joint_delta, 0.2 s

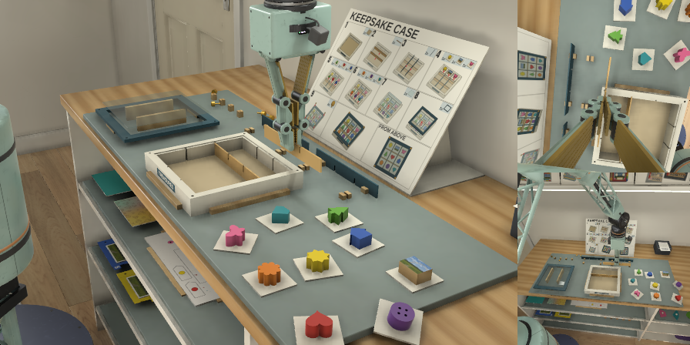R joints 80 33 110 1 36 49, 156 -711 107, 1 -2 -100, -77 64 -2, 2. Torso joints 48. Base. Camera -879 -1059 546, 84 33 -43, 37 -93 0

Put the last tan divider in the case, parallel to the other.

R507472563497473495498 B500500500
